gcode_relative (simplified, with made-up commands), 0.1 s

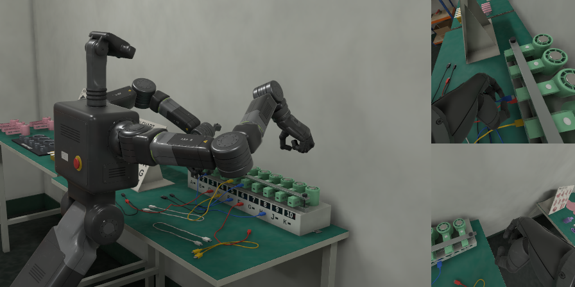R 472 -427 321, 14 26 -96, 65 -75 -11, 11, tips 17 29 106, 18 66 107, 6 43 74, -10 41 66, -22 39 60. L 520 91 102, 38 -18 -91, 16 -95 26, 2, tips 18 -34 107, 18 -56 109, 7 -45 63, -10 -43 56, -22 -41 51. Base. Camera -779 -1593 776, 60 76 -25, 78 -62 1

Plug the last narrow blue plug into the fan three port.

T1 G91 G1 X0.0 Y0.0 Z0.0 A0.0 B0.0 C0.0 S11.1
T2 G91 G1 X1.6 Y0.6 Z-0.1 A-1.0 B0.3 C-0.6 S0.0
